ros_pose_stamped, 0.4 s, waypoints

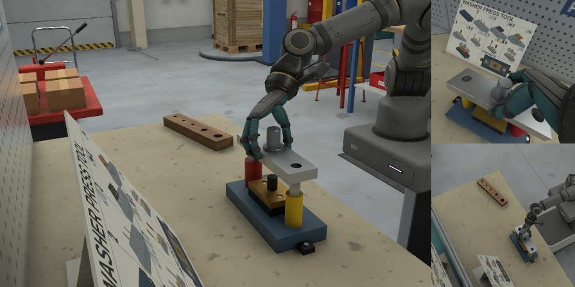R 583 206 140, 0 46 -89, 100 -1 0, 50, tips 12 8 105, 20 70 105, 5 71 105. Base. Camera 927 811 442, -33 -86 -38, -93 37 -3
pose: {position: {x: 0.5828, y: 0.2058, z: 0.1399}, orientation: {x: -0.690, y: -0.683, z: -0.169, w: 0.169}}
gripper: {position: 0.0499}
thumb: {thumb_x: 0.0116, thumb_y: 0.0079, thumb_z: 0.1046}
index: {index_x: 0.0199, index_y: 0.0703, index_z: 0.1053}
middle: {middle_x: 0.0050, middle_y: 0.0705, middle_z: 0.1050}
base: {forward: 0.0000, left: 0.0000, turn_left: 0.000}

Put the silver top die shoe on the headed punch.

pose: {position: {x: 0.5823, y: 0.2048, z: 0.1333}, orientation: {x: -0.690, y: -0.683, z: -0.169, w: 0.169}}
gripper: {position: 0.0355}
thumb: {thumb_x: 0.0158, thumb_y: 0.0399, thumb_z: 0.0977}
index: {index_x: 0.0189, index_y: 0.0538, index_z: 0.1032}
middle: {middle_x: 0.0050, middle_y: 0.0548, middle_z: 0.1011}
base: {forward: -0.0002, left: 0.0000, turn_left: 0.000}
